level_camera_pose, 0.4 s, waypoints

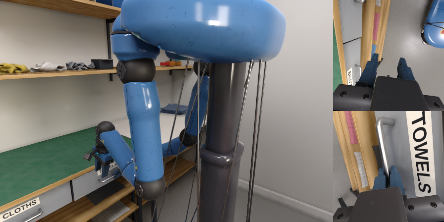R -308 697 1092, -72 67 18, -55 -71 44, 12. L -298 505 825, -20 97 16, 75 26 -61, 42. Base. Camera 1383, 0 25 97, 100 -1 0
R423674523428567518445429544012 L425626456480597516575526439042 B500500500

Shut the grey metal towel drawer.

R420675525428567518445429544000
